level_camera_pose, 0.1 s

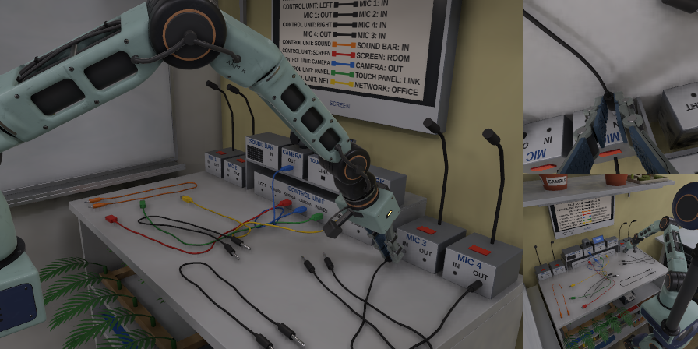R 264 449 846, 45 81 37, -63 0 77, 13. Base. Camera 1309, 0 32 95, 100 0 0
R566612461545581537437500577013 B500500500

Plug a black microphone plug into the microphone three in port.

R567612462545581537437500577000
